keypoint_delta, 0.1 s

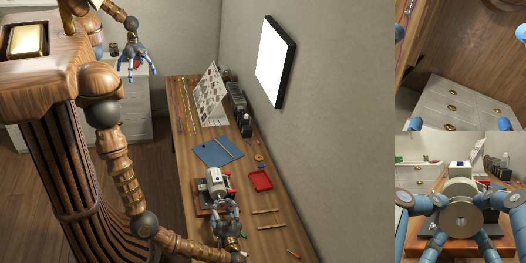R 145 1237 930, -15 0 99, 70 71 11, 54, tips 0 -36 178, 38 0 178, 0 37 178, -35 0 178. L -339 951 1684, 0 100 0, -16 0 -99, 195, tips 0 110 179, 110 0 179, 0 -110 179, -110 0 179. Base. Camera 2166, 2 64 77, 100 -2 0

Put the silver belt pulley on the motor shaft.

R497500507512512502492491498t500510496i484500493m501483493r516498493 L500500500 B500500500
